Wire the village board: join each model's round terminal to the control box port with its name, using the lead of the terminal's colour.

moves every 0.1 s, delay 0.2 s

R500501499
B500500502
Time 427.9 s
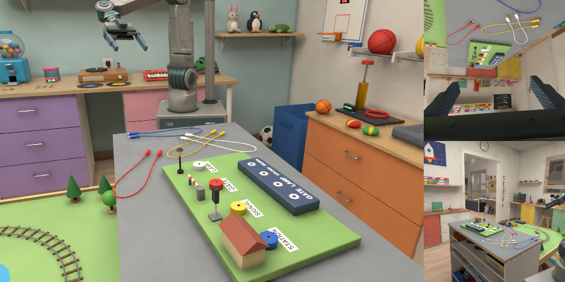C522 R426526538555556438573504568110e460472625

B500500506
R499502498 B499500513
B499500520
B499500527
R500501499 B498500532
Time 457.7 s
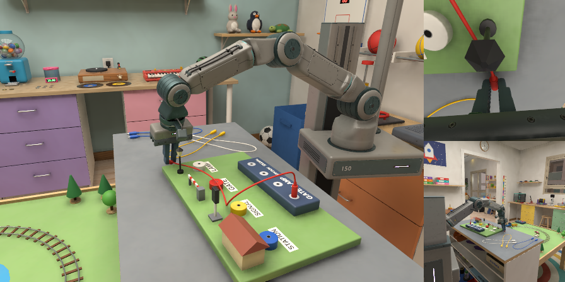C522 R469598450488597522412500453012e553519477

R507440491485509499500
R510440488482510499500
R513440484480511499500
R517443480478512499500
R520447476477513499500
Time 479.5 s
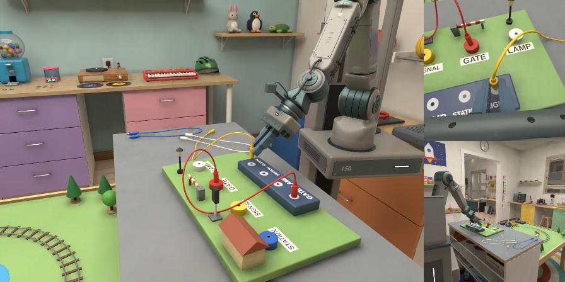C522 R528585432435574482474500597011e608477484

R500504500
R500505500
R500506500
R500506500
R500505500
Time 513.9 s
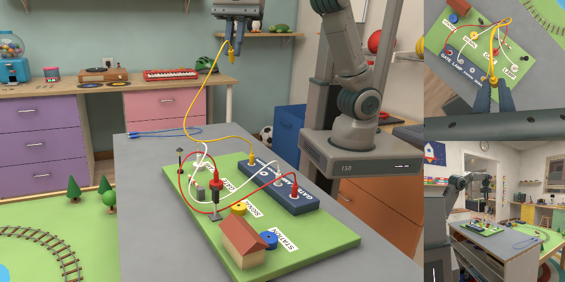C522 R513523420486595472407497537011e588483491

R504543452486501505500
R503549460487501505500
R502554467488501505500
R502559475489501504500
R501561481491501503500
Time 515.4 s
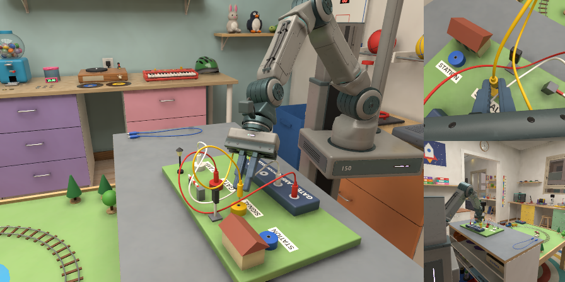C522 R516587386473575439409501542011e572494483

hold
hold
hold
R500501501
R499503501
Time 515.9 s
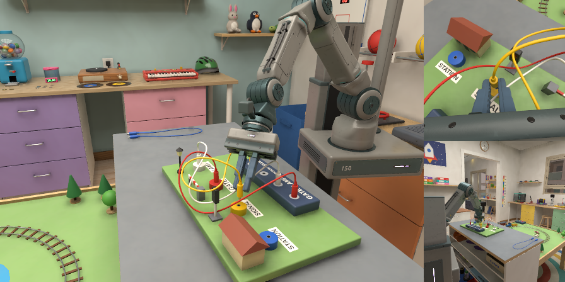C522 R516586386473575439409501542011e572494483

R499504501
R499504501500500499500
R500503501
R500503500
R500505500
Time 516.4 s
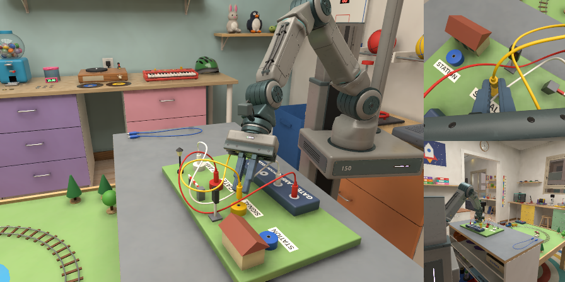C522 R515588386474575439409502542011e571495484

R500506500
R500506500
R500506500
R500506500
R500507500
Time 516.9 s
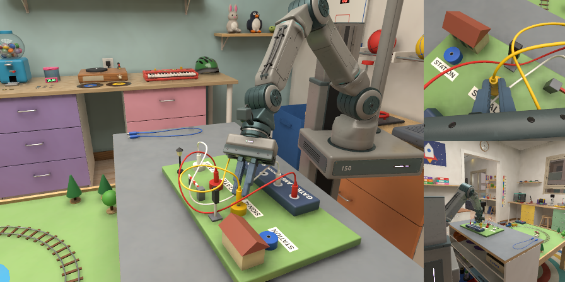C522 R515590386474575439409502542011e570496483

R500509500
R500511500
R500512499
R499514499
R499516499
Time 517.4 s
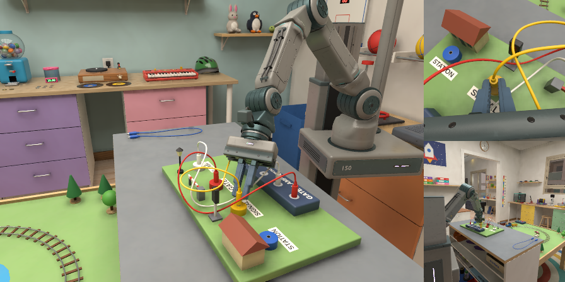C522 R515591387473574438409502542011e569497483

R500515500
R500501500501500499500
hold
hold
hold
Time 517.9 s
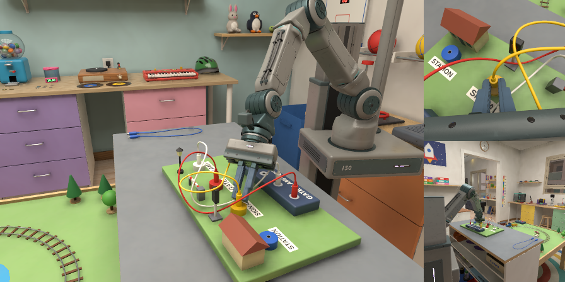C522 R515593386473574438409502542011e569497483

hold
hold
R500500500501500499500
R500498500
R500498501501500500500
hold
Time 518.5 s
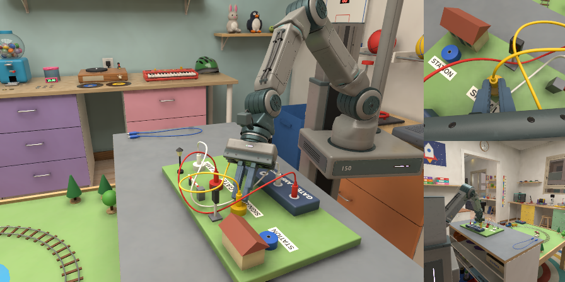C522 R515593386474575439409502542011e569497483

hold
R500500500
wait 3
R500500500500500500515
hold
hold
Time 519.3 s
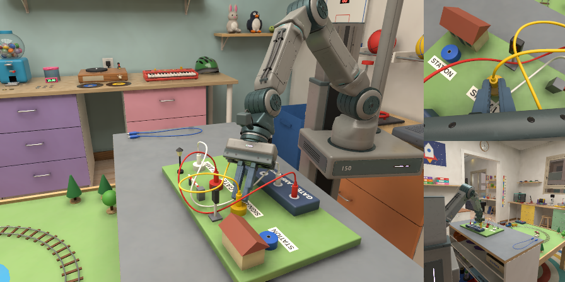C522 R515593386474575439409502542011e569497483

hold
R501497502
R502490506
R503480512
R503467520
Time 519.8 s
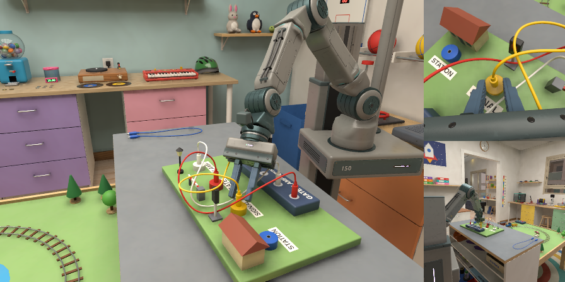C522 R516591387474575439409502542026e570496484

R499459529501499501500
R492455538502497504500
R485457543503494508500
R479462546504490512500
R475468547506488515500
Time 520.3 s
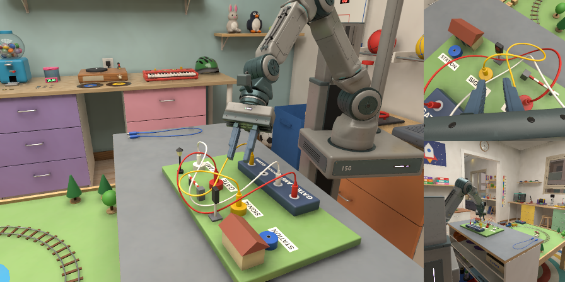C522 R513570404471575440408495538026e579486500

R471474549508487517500
R469479549509485519500
R468484549510484520500
R467488548512485520500
R468490547513485520500
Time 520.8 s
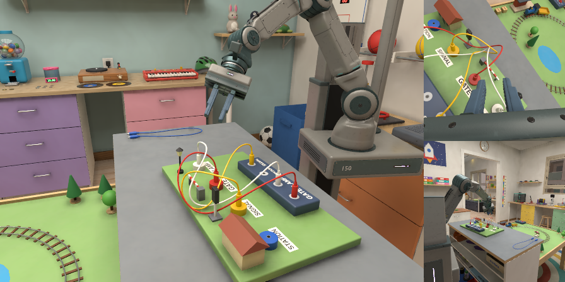C522 R497557430463573442408461510026e582485519

R468493547514484521500
R466496548515484521500
R467498547516484521503
R467500546517484520500
R468502546518484520500
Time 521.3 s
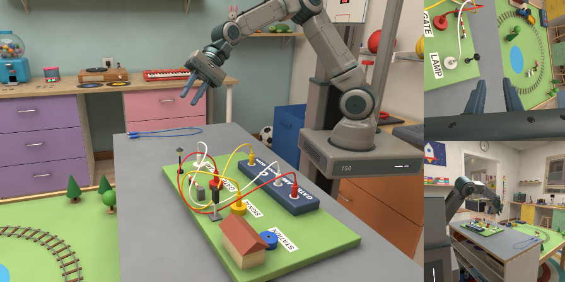C522 R480553455451570448432432472029e579491533

R467504545518484519500
R467506545519485519500
R467509546520485518500
R468511545521485518500
R468514545522486517500
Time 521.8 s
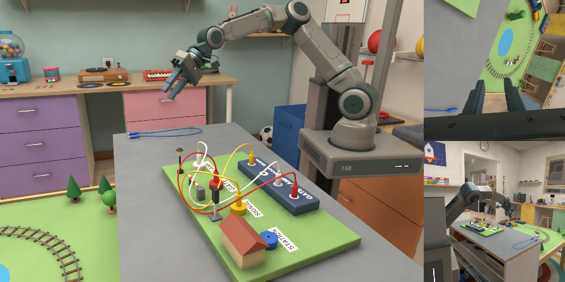C522 R462556479441568456472432433029e574501545

R468517544522486516500
R468520544522487514500
R467524545521488513500
R468528542521488512500
R469533540521489511500
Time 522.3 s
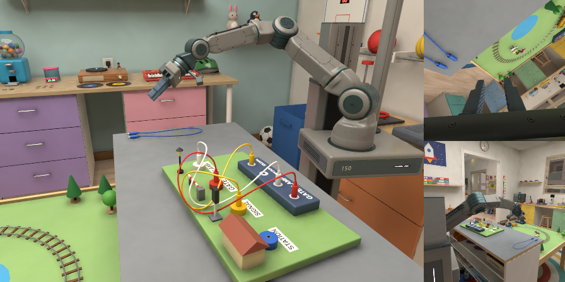C522 R445566503432565466508461408029e566515554

R471537536519490510500
R475539530517491508500e484537507
R481538522513494506500e487536507
R487531513509496504500e490534507
R492521505505498503500e493525505
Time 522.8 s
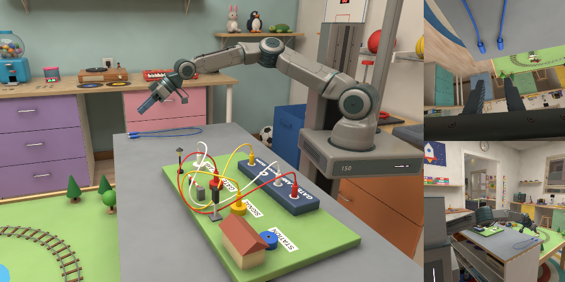C522 R430585520427563475529495404029e557534558

R495513502
hold
R500501500500500500500
hold
hold
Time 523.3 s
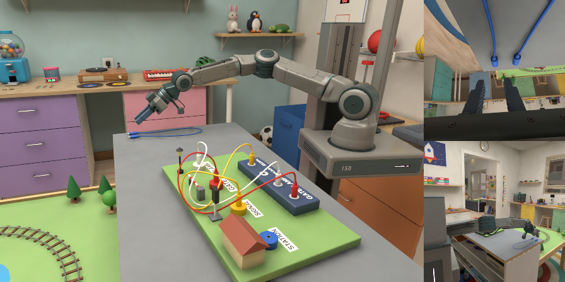C522 R428592521426562476531500405029e555541559

R497503498e498508500
R494508496e495516499
R492515494500499500500e492531501
R492518494500498500500e491550503
R494519498e495546503
R496516500
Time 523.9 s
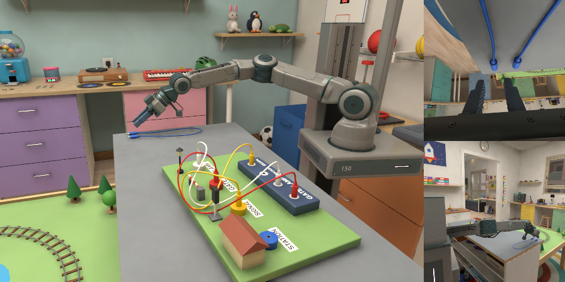C522 R425596519426562475532500405029e552554560

R498509499
R499507499
hold
hold
R501500500500501500471
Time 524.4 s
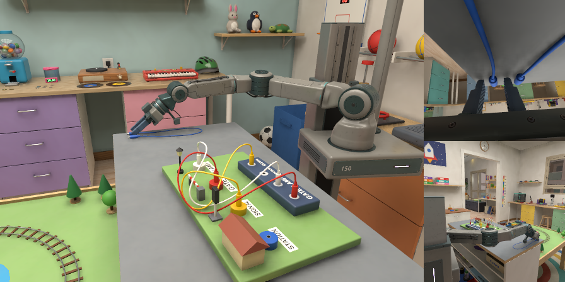C522 R424602519426562475533500405029e551561560

hold
hold
hold
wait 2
R500492500
R501483499
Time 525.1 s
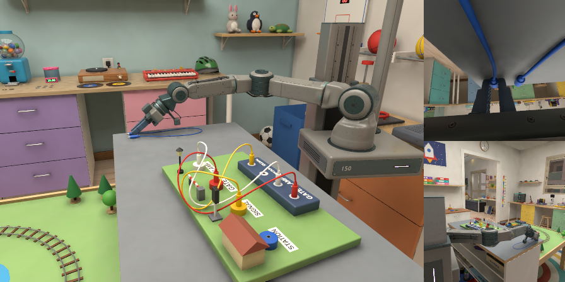C522 R424602519426562475532500405011e551561560

R504468497497502499500
R508456493494505497500
R514449487490508495500e506469501
R520449481486511494500e509469503
R525454477484514493500
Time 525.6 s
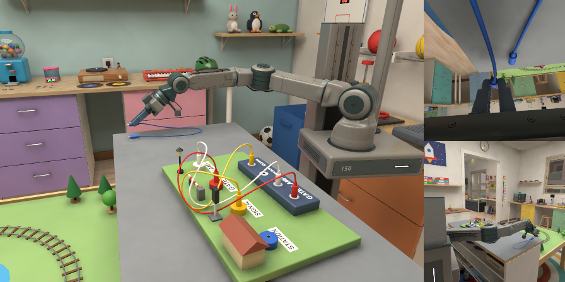C522 R426587517426563475527493404011e553550560

R529458473482515492500
R531463470481516492500
R532467470481517491500e514469499
R534472469480518490500e513471498
R534475468480519490500e514471496
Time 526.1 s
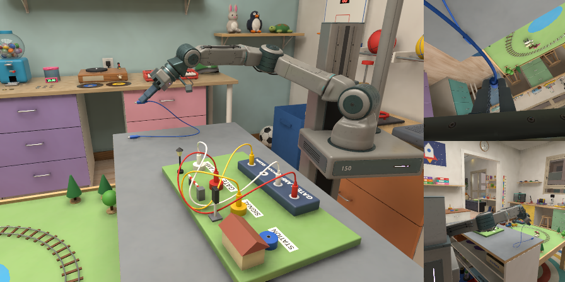C522 R441565504428565474498461408011e561531561

R535478468480519490500e514471494
R535480468479519490500e514473493
R535483467479520490500e513474492
R536485466479521490500e513475490
R536487467479521490500e513475489
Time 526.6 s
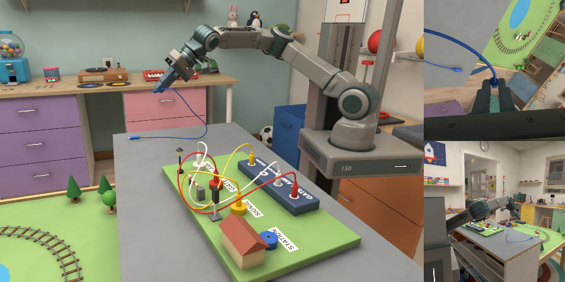C522 R459552487432568474460435435011e568516558

R536488468479521490500e513475488
R536490467480521490500e513476486
R536493466480521489500
R537494466480521489500
R537495466480521490500
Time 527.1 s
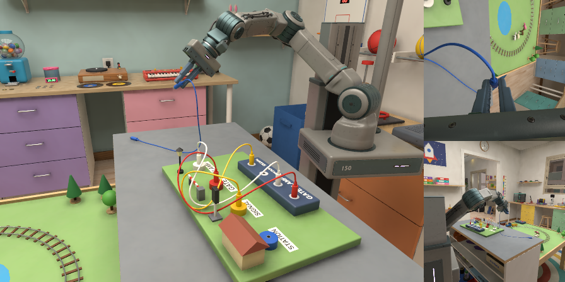C522 R479546469434571474431430483011e575503551

R538497465481522490500
R538499465481522490500e513479478
R538501464482521490500
R539504464482521490500
R539507463482521490500
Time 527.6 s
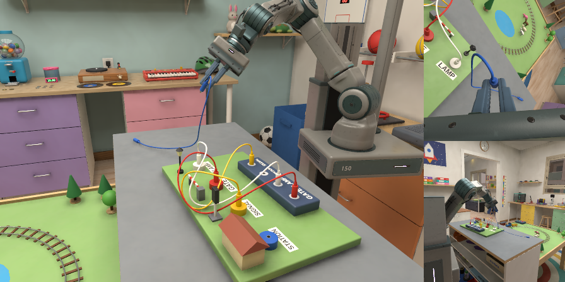C522 R499545451438574474423447536011e583490539

R540511463483520491500
R539516464484519491500
R539521465485519491500e514486466
R536529467486518492500e510490465
R532537471487516493500e505493464
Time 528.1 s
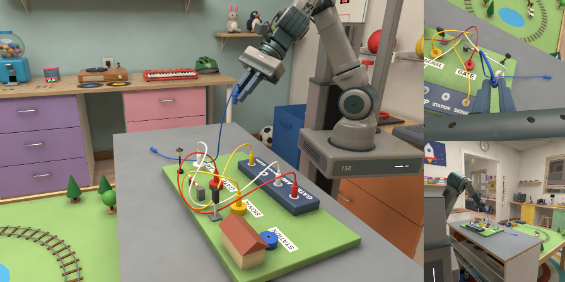C522 R520551432441576474437477574011e593481521

R525545477490513494500e495499467
R518550484493509496500e483506472
R510547490496505498500e477511480
R505538496498502499500e477511486
R502526499
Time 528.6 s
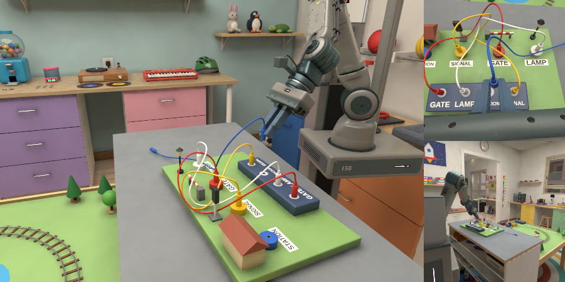C522 R534573419443578474455497589011e588481505

R501516500
R501508500
R500502500
hold
hold
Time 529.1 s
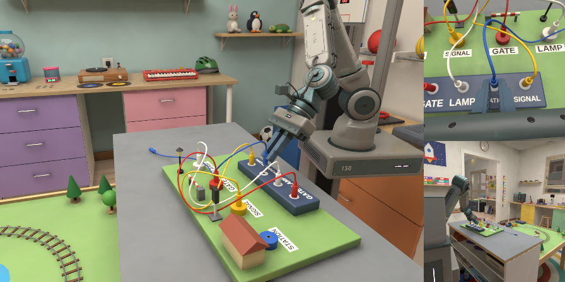C522 R535584419443578474456498590011e583484503

hold
R500500500
R499502499
R499503499499500499500
R499504499
R499504499
R500505499
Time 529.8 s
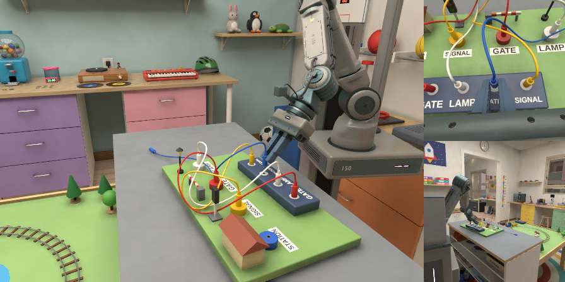C522 R535585419444578473456499590011e581485503

R500505499
R500505500
R500505500
R500505500
R500505500
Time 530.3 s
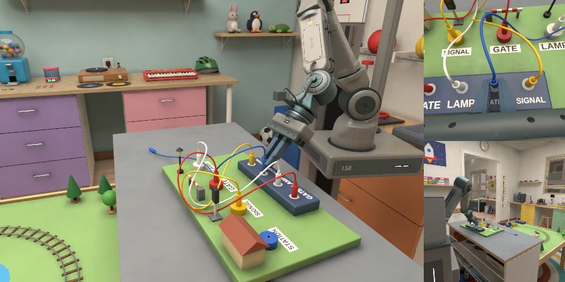C522 R535587418444578473456499590011e579486502

R500506500
R500508500
R499509500500500499500
R499510500
R499512500
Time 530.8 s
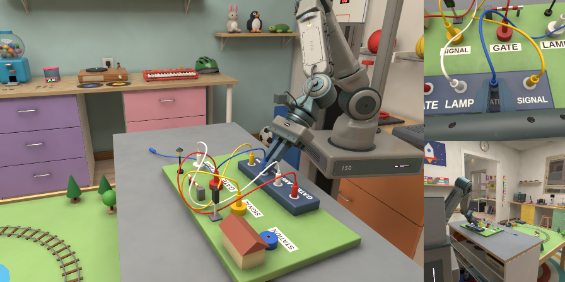C522 R535589418443577473456499590011e578487501

R499511500
R500513500
R500501499500500499500
R500501500501500498500
hold
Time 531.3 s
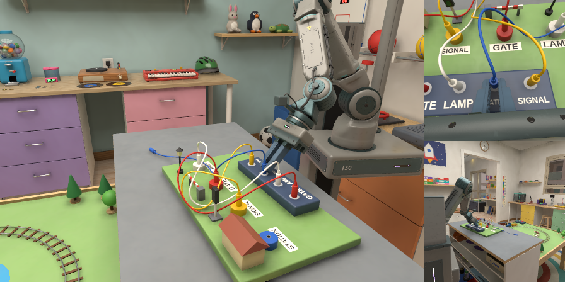C522 R535590418442577472456500590011e578487500

hold
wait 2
R500500500500500499500
R500498500
hold
hold
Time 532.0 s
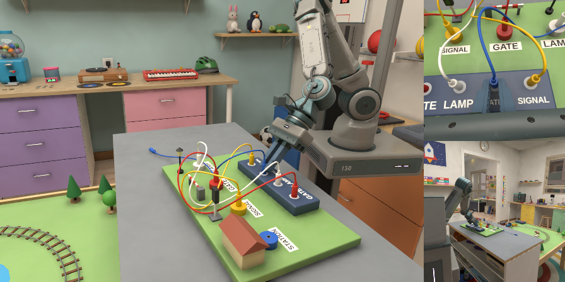C522 R535590418443578473456500590011e578487501

R500500500
hold
hold
hold
R500500500500500500514
hold
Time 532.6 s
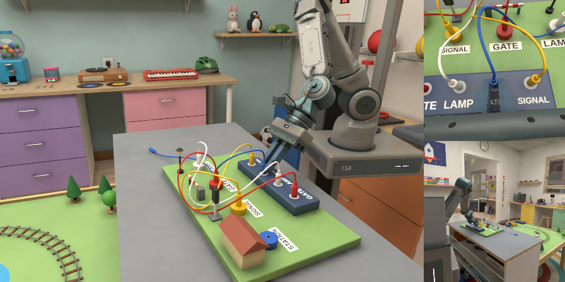C522 R534590418444578473456500590011e578487501

hold
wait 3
R501499500
R503494502
R506486504
R508472508
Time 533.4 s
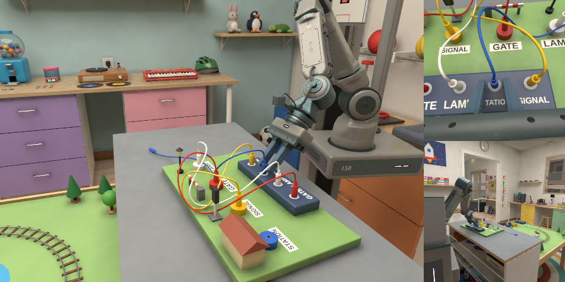C522 R535590418444578473456500590025e579486501

R508459513e547476515
R498453520504498501500e548479519
R482454525508496503500e537486520
R467462528513492506500e514496519
R458472530519489508500
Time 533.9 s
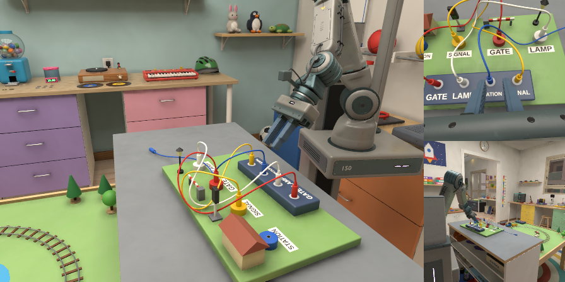C522 R536571425443578474455496589025e600476509

R454482529524487508500
R454488527526487508500
R455493526528486507500e470514505
R456497526529486505503
R456501525530486502500
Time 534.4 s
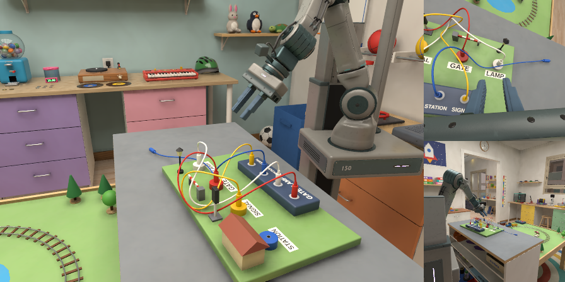C522 R513559440436576491440458568025e590480515

R459502524531486500500
R460505523531487498500e468519494
R461507523531487496500e467522492
R461510522530487493500e468523490
R462512522529487491500e469525488
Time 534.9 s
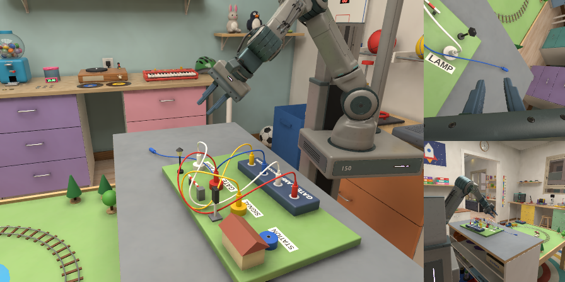C522 R490560453435574516429433519028e573491513

R463515522529488489500e469527487
R464518521528488487500e469530485
R464521520527488485500e470533483
R465525521525489483500e471536482
R467531520523490483500e473539482
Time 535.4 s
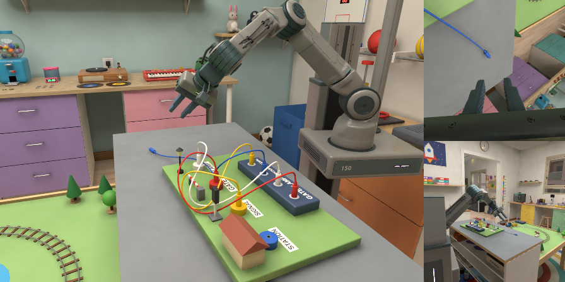C522 R470568464443571541418452468028e556506505

R470535519520490483500
R477535515516492485500
R484532511511494488500
R491525507506496493500
R495517505503498497500
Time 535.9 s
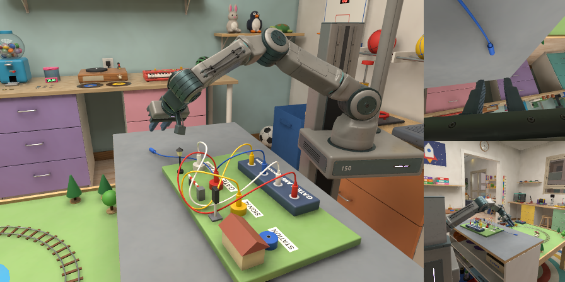C522 R455585474455568558417494444028e545526496

R498508502
hold
R500500500500500500500
hold
R500500500
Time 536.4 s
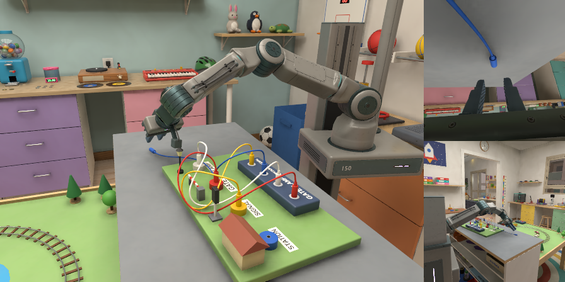C522 R452592476457568560419500442028e543529495

R499503502
R498507504
R496514505e496509504
R495518506500499500500e495511505
R496519505e495511503
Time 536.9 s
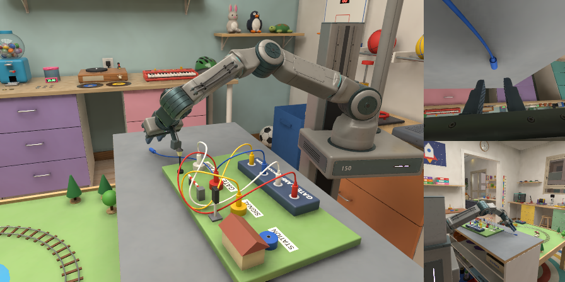C522 R452595477457568560419500441028e542531496

R498516503
R499511501
R500508501
R500504500
hold
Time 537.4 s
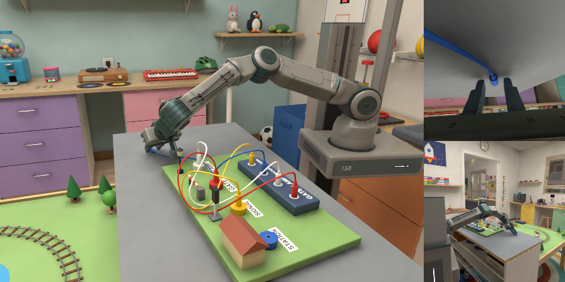C522 R450602478457568559419500441028e541535496

hold
R500499500500500500472
hold
hold
hold
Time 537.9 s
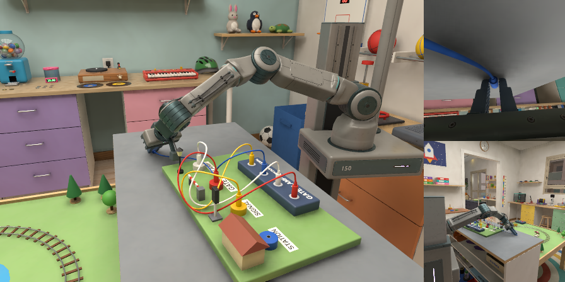C522 R450603478457568559419500441011e541535496

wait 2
R501493500
R501482500
R502466499498500502500
R503452499497501504500e510474508
R507442499495502506500e514467511
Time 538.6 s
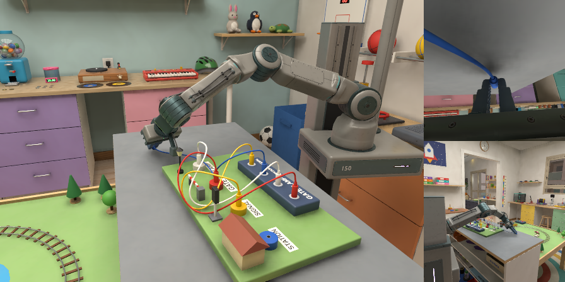C522 R450595478456568559419499441011e542530497

R510439497493503508500e519463511
R513437495491503510500e522461513
R516438495490503510500e524462514
R519439495488504510500e527463514
R522441492487504511500e529465512
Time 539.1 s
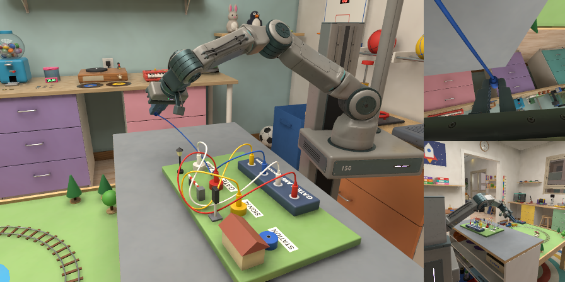C522 R456563476448568551419478446011e553511504

R524442490486504511500e531466511
R527445489485504510500e533467510
R530447487484505510500e535469509
R533449484483505509500e536472508
R536452481482505508500e537474506
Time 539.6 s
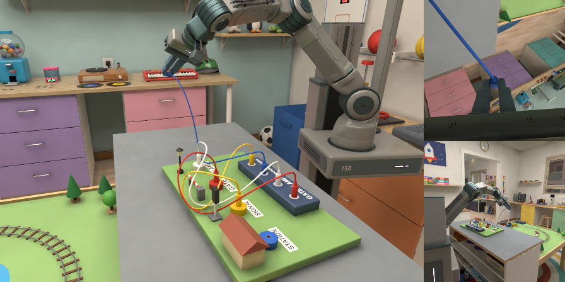C522 R470533471438569537422450463011e570493510

R538456478482505508500e538476503
R541461473481505507500e538478500
R542466468480505506500e537481498
R543474463480506504500e533484495
R542483457479506503500e529488492
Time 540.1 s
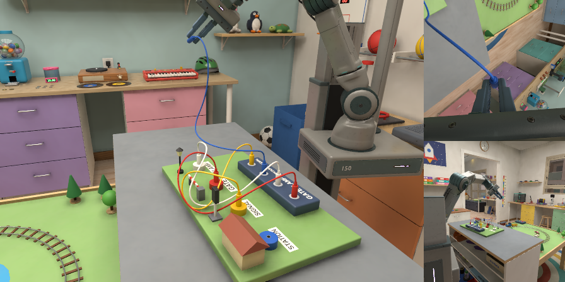C522 R491510458431570519428431491011e590480511

R539493451479505502500e523491490
R536501448479505501500e514495489
R531508444479506500500e503499488
R526513442479506499500e493503486
R521518442480505498500e486505485
